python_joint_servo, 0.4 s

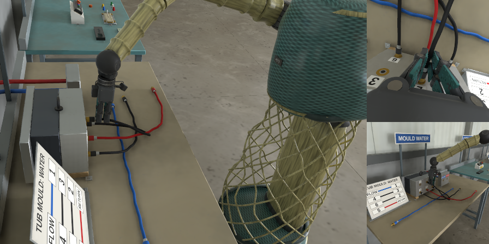R joints 106 5 43 67 -56 -55 46, 922 23 158, 9 0 -100, 0 100 0, 12. Torso joints 769. Camera 1036 1191 925, -30 -78 -54, -95 28 12
arm.servo_j([1.855, 0.094, 0.752, 1.166, -0.986, -0.968, 0.800])
arm.gripper.move(0.012)
torso.move(0.769)

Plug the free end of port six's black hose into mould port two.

arm.servo_j([1.845, 0.085, 0.754, 1.130, -0.986, -0.970, 0.780])
arm.gripper.move(0.000)
